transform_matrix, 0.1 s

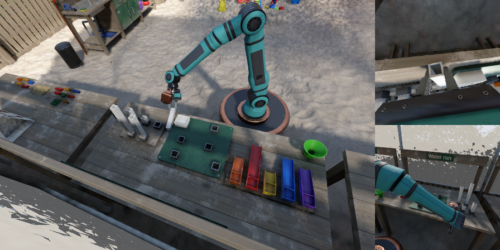R 468 -517 9, 64 18 -75, -27 96 0, 30. Camera 1101 -25 893, -50 -31 -81, -40 91 -11
matrix: -0.719 -0.267 0.641 0.468 -0.197 0.964 0.180 -0.517 -0.666 0.004 -0.746 0.009; gripper: 0.030

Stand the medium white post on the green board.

matrix: -0.720 -0.267 0.641 0.469 -0.196 0.964 0.181 -0.517 -0.666 0.004 -0.746 0.013; gripper: 0.018
